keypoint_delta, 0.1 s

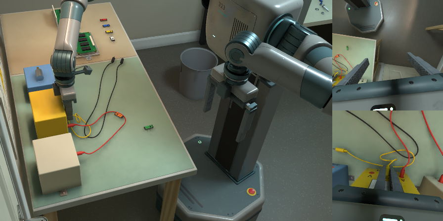R -271 1143 1105, 0 100 0, 35 0 -94, 11. L 237 833 816, 0 100 0, 61 0 -79, 128. Base. Camera 1990, 6 70 71, 100 -9 0

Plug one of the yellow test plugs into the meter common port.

R502500501504500489496500510 L500500500500500500500500500
